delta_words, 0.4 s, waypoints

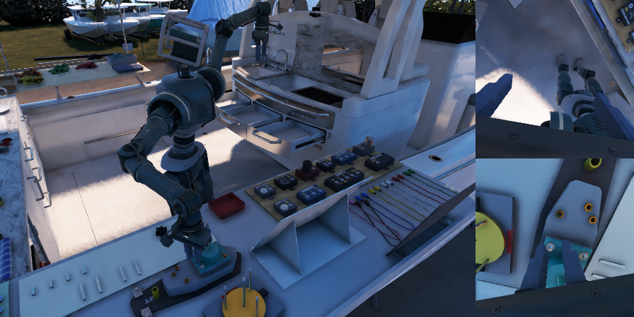R -136 731 653, 0 100 -1, -89 0 46, 20. L 115 330 1574, 0 100 0, -31 0 -95, 110. Base. Camera 865, 0 51 86, 100 0 0

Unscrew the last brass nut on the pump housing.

R right 75 up 28 away 31 cw 13 L right 0 B500500500
